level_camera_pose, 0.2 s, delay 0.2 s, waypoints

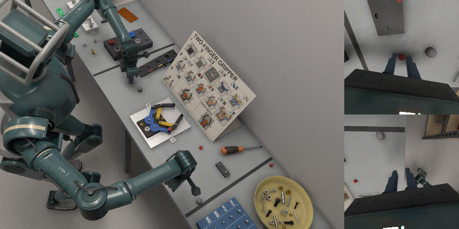R 156 1090 383, 0 100 0, -67 0 -74, 22. L -57 1176 939, 0 100 0, 32 0 -95, 28. Base. Camera 1995, 11 84 53, 99 -13 0
R539772346500600500433500426022 L486794485500600500532500405028 B500500500

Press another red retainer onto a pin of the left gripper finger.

R539772346500600500432500426022 L486795485499600499532500405028
